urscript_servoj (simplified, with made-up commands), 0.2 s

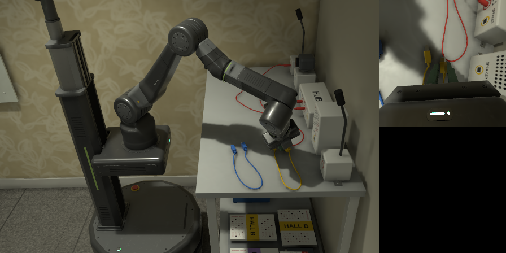R joints 27 49 59 34 77 -147, 628 -218 26, 23 50 -84, 89 24 38, 19. Torso joints 309. Base. Camera 451 -1299 843, -11 83 -55, 99 7 -9
servoj([0.4791, 0.8636, 1.0221, 0.5970, 1.3355, -2.5691])
rq_move(210)
set_torso([0.309])
set_base([0.000, 0.000, 0.0000])

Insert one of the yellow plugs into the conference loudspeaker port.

servoj([0.4692, 0.8781, 1.0118, 0.5871, 1.3275, -2.5523])
rq_move(211)
set_base([0.000, 0.000, -0.0002])
